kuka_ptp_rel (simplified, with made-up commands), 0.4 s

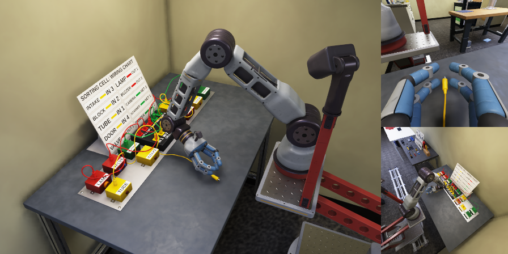R joints -11 45 113 28 84 -79, 584 176 57, -85 30 -42, 33 94 0, 18, tips 19 -17 147, 18 17 147, -18 17 147, -18 -17 147. Torso joints 345. Base. Camera 270 1028 930, 35 -72 -60, -91 -42 -2

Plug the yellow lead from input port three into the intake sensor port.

PTP_REL {A1 -0.21, A2 1.59, A3 -0.63, A4 -0.21, A5 -0.76, A6 -0.55}
GRIP(18.7)
